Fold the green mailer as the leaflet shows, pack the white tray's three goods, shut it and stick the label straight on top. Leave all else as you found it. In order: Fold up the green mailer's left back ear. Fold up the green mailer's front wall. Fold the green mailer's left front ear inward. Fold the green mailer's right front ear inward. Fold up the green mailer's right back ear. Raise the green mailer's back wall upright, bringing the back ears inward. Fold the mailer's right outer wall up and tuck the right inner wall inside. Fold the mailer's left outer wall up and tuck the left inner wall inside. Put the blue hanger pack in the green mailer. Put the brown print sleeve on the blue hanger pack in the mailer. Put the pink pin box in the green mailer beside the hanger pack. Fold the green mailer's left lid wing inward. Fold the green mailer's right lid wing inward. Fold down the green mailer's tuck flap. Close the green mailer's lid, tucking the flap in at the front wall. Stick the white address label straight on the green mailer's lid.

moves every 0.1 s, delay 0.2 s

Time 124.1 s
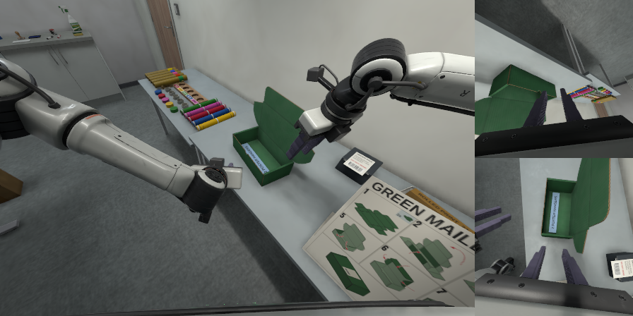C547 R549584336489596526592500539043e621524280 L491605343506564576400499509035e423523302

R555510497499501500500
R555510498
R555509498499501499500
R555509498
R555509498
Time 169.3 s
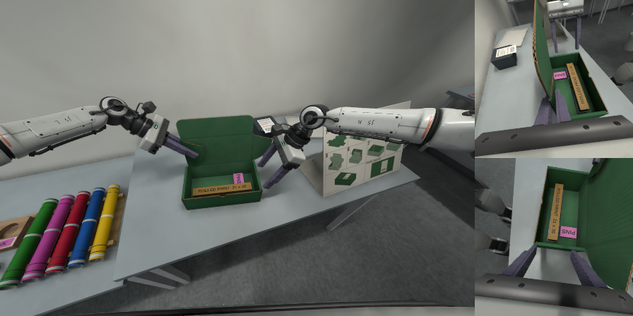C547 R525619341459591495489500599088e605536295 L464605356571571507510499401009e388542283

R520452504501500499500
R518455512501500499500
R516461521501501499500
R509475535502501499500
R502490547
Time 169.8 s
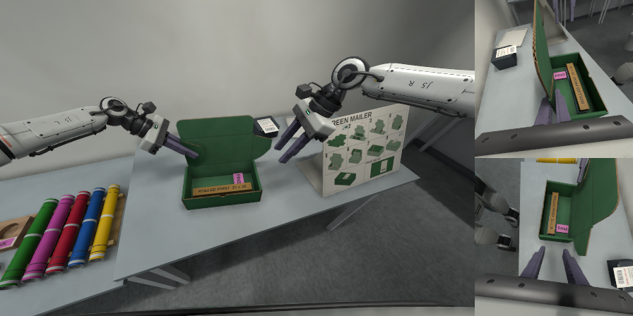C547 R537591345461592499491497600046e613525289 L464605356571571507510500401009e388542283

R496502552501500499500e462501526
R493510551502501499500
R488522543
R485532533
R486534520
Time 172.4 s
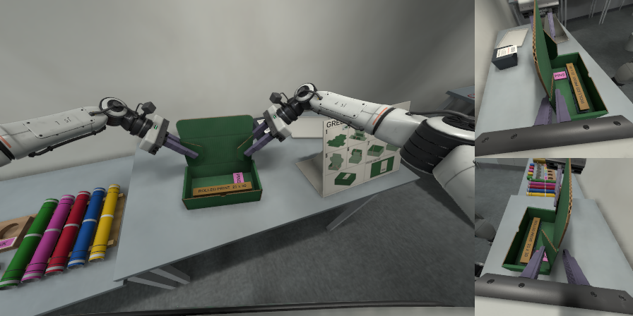C547 R507605363431572491487500599046e589545303 L464605356571570507511500401009e388542283

hold
hold
L499504500500499501539
L497505497500498501500
L495505494499496501540
L491504488499490502540e483491483
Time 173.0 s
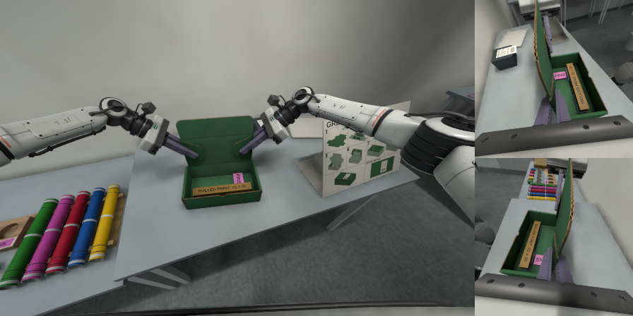C547 R505605361430571491487500599009e589545303 L464605356571570507510500401009e388542283

L488503482499484504540e475483473
L486502482499477506531
L487502487497473507505
L490500494496473506500
L492501498496473505500
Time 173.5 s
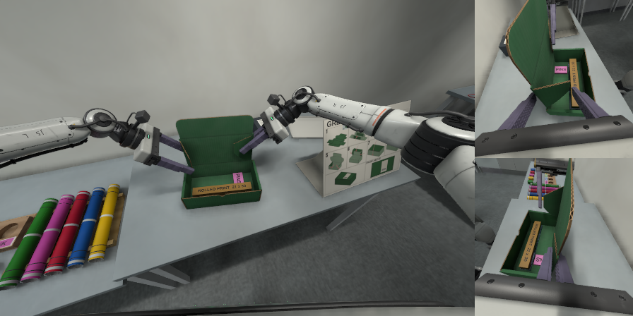C547 R505604361430570491487500599009e589545303 L459607349562575522534500406094e378536272

L489501502496473505500
L486500504495473505500
L483501502494473504500
L481500499494474503500
L486488499496481502500
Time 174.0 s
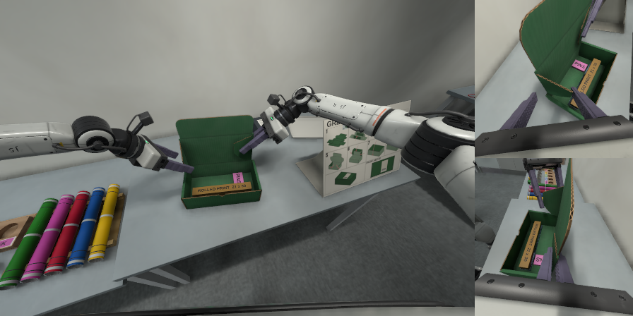C547 R505604361430570491487500599009e589545303 L453607348537582543575500434088e377525270

L495471501499492501473
L499460502499500501500
L500456505500504501500
L500463512500512503500e503485500
L499474519500523506500
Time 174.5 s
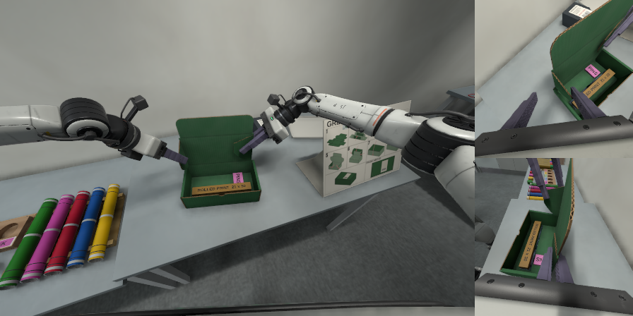C547 R505604361430570491487500599009e590545303 L447599348523586546590500456087e377520268

L498480525501529507500
L497484526501530507500
L497483526502531507500
L497483525502531508500
L501484523502529509500
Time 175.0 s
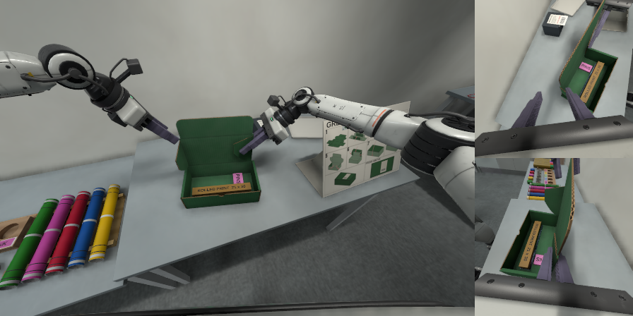C547 R505605361430570491487500599009e590545303 L446582358531588536565508424061e382516273

L508486521502526510500
L522489516501517513500
L535491510501506516500
L543492506502500518500e550475521
L544494504502499518500e555477518
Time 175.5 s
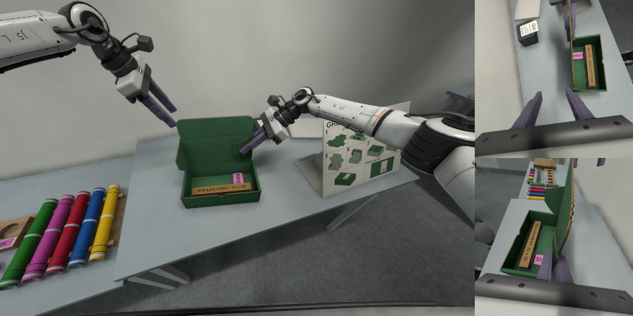C547 R505605361430570491487500599009e590545303 L450574369529593522519516403061e397515288

L540495503501499515500
L533496502501499512500
L522497501501500508500
L511498501501500504500
L503499501
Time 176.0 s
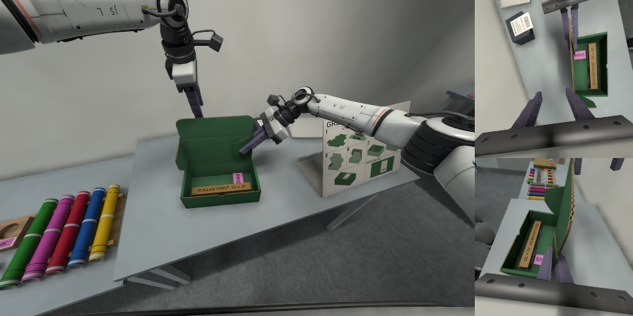C547 R505605361430570491487500599009e589545303 L472570371500597523514523404061e425505297

L501500501500500500500
hold
L500501500
hold
L500500493500501500500
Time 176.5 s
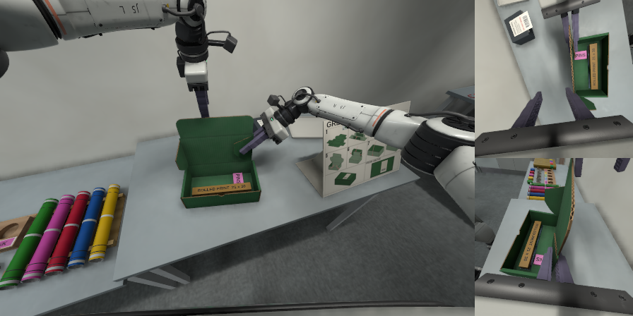C547 R505605361430570491487500599009e590545303 L475569372497597524513524404061e430505298

L502499483500502500500
L503502477499502500500
L503509474496501499500
L503517475493501499500
L502526477491500499500
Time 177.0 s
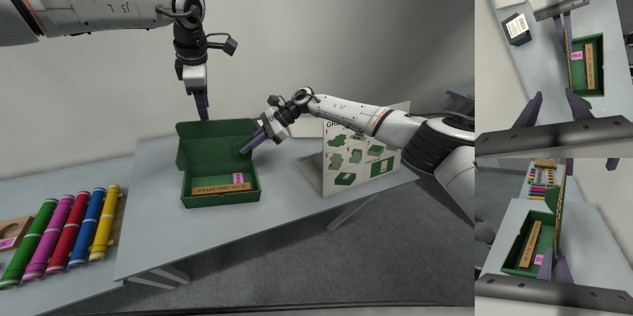C547 R505605360430570491487500599009e590545303 L476569367497597524511524404061e425503296

L501533482490500499500
L501537489490500500500
R500500503 L500537495490500500500
R500500502500502499539 L499534500491500499500
R502501498 L499524500494500499500
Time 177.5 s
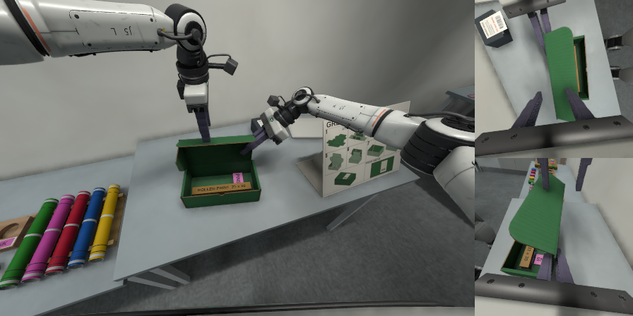C547 R505605361430570490486500599009e589545303 L477581355499600509510509401061e423508298

R504503492500503499540 L500514496
R510505487499509498540 L500507494
R515504484500515497540 L500505494e497495498
R517503485500521495540 L500504496
R516502488499526493500
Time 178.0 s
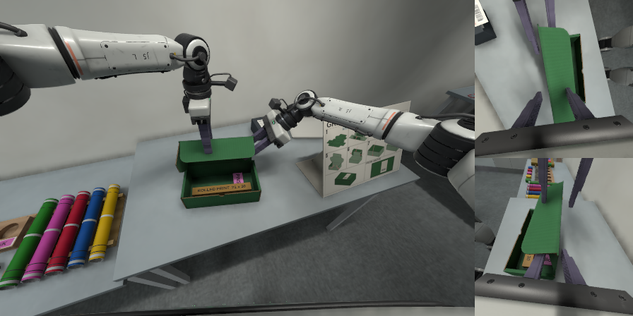C547 R506606358430571493490500600038e596544300 L477591353501600499510499401062e425514300

R513501494498528493500
R509501499497528494500e502461497
R509501503496528495500e490459503
R512500506496528494500e486464504
R516501506495527494500e489478503
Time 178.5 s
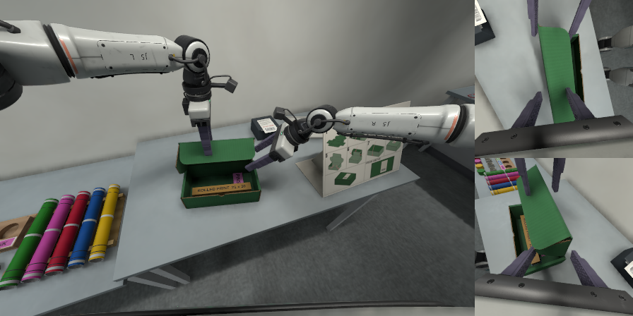C547 R515607353444579524539499592088e609529293 L477591352500600500511500401062e424512300

R518501505495527495500e493488502
R518502495496521497500
R515504477
R516506473499500499500e522510486 L499502500
R521508485499493499500e524512484
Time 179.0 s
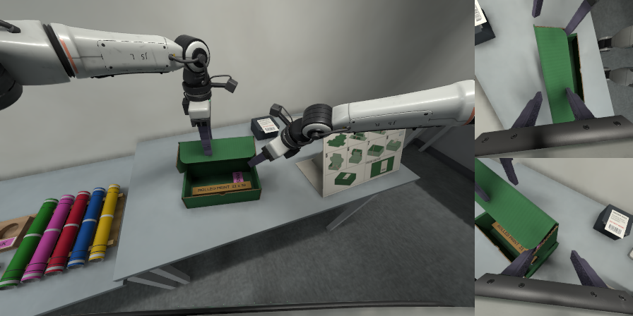C547 R523607353467585540577500564088e605517293 L477591352500600500511500401062e424512299

R517510495499484498500
R504509499499475497500
R495508499498471496500
R491508499498469496500
R491508499498468496500
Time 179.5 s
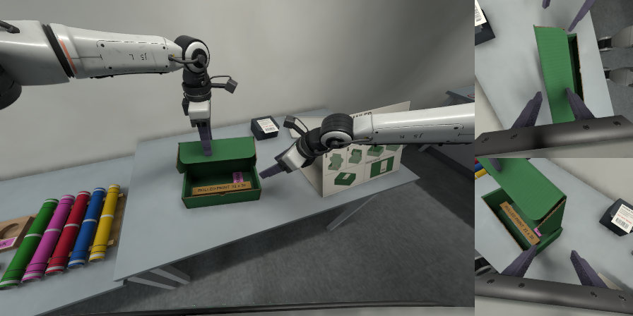C547 R531612346462587531562499579088e613522288 L477591351500600500511500401062e424512300

R491508499499468497500 L499503502500500501500
R492507499499470497500
R494507499499474497500 L499503501
R495505500499481498500
R498503500500490499500
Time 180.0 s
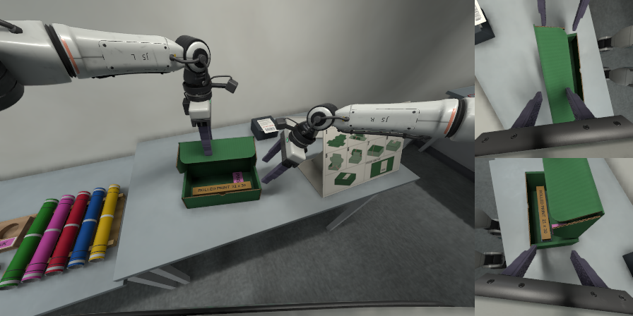C547 R526616345458591504509500600088e607530294 L477591352500600500511500401062e425512300

hold
R500500500
R500500501500500500500
hold
hold
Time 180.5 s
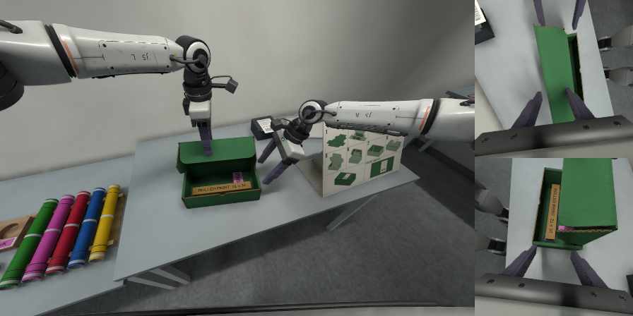C547 R525617345459591496490500600088e603532297 L477591351500600500511500401062e425512300

R493507503500498500500
R488514506500497500500
R491520505
R497521502501499500500 L499503501500500500495
R501518500 L500507499500499500500
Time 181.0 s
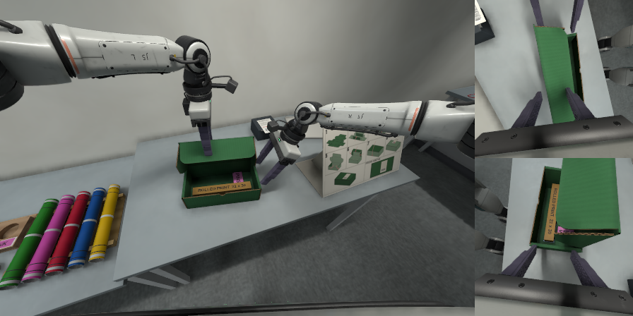C547 R523620346460591494488501599088e599534299 L477591351500600500511500401062e425512300

L500513497500497500500
L501519490
L502521484
L502520484503500500500
L502517488504500501500
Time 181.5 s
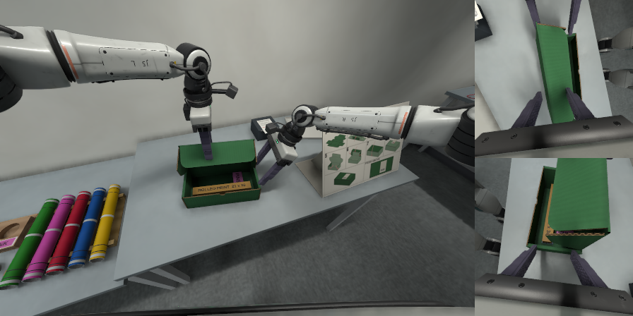C547 R521622348458590494487500599088e598537300 L478595349500600500513500401062e423513300

L501512494503500501500
L500509498501500500500
L500508499
L500507500
hold
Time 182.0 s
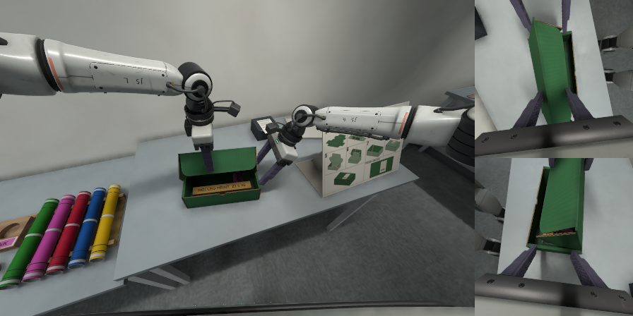C547 R521622348457590494487500599088e598537300 L478600343499600506513506401058e419512299

hold
L500512497503500501500
L500518493507500501500
L500519492509500501500
L500518494509500502500
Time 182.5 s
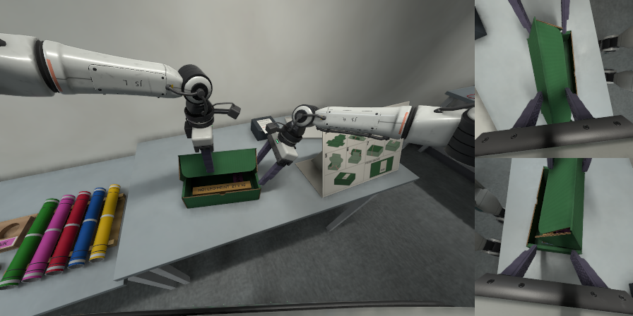C547 R521622348457590494487500599088e599537300 L479601342499600508513508401058e419512299

L500514497506500501500
L499509500502500500500
L499506502
hold
hold
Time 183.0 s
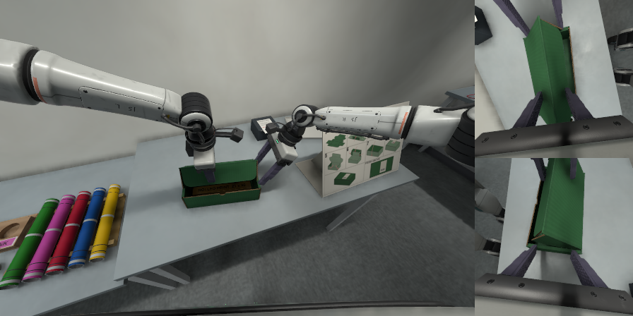C547 R521622348457590494487500599088e598537300 L479607338497597523513523404058e418510298

L499510501504499501500
L499515499508499502500
L499516498509500502500
L499516498509500501500
L499518499509500501500
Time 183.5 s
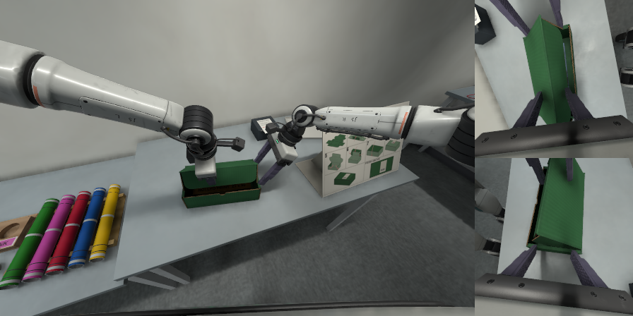C547 R521622348457590494487500599088e598537300 L479609337496595530513530405058e419509298

R502515500 L499518499508500502508e512505505
R508504501 L500514499501500501500e507503503
R515490505501500497460 L500508498493500499500e498502500
R513476521507505498460 L500504498489500498500e494501499
R506469537512511500460 L500502496488500498521e494502499
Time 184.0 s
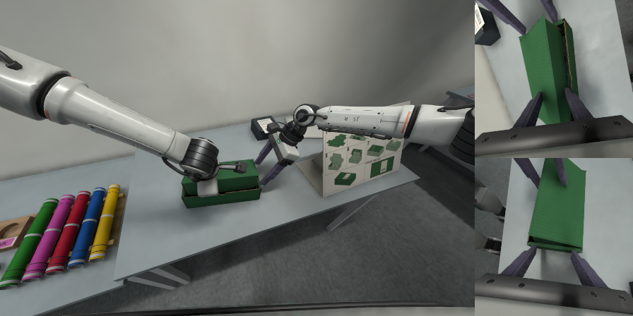C547 R524621347459591494487501599088e599536299 L480615334494591542512542410062e423509298

R497477543512518505460e503488498 L501506490485500498500e494508501
R488485544509523511466e501495499 L502508487482500498500
R484492536504525515500 L502510488480500498500
R483497527500525518500 L501512492481500497500
R483501520497524520500 L500514496487500498500
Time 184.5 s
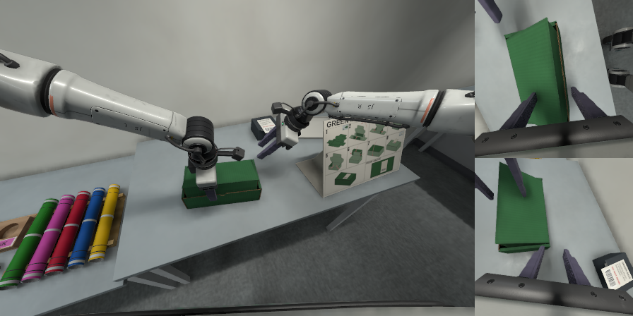C547 R523609367453585522518485597039e602530297 L480617329498599516513516402089e420512298

R485502516494523521500 L500515498494500499500
R487503514493522521500 L500511499
R489504513492522521500 L500506499499500500500
R491505513491521521500
R493505513491520522500
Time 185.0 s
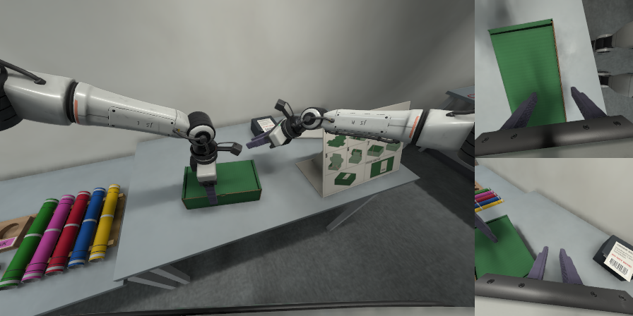C547 R514610377438568539560509580030e602537297 L480622328500600501514501401088e419519300

R496505513491520522500
R498505513490520522500
R501505514490520522500
R504506515490520522500
R508506516491520522500
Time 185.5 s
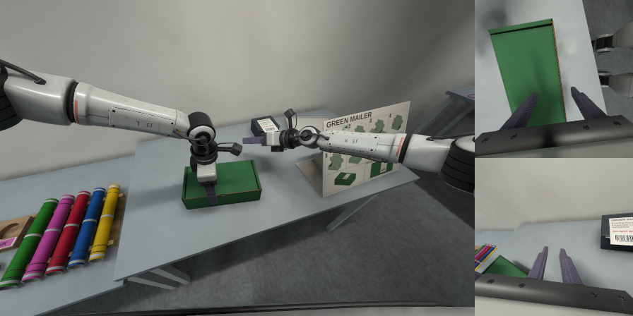C547 R512612384432549554573550547030e603548295 L480622328500600502514502401088e420519300

R510506516492520521500
R514507517492521521500
R517507519493522521500
R522509519494522521500
R526509519495523521500
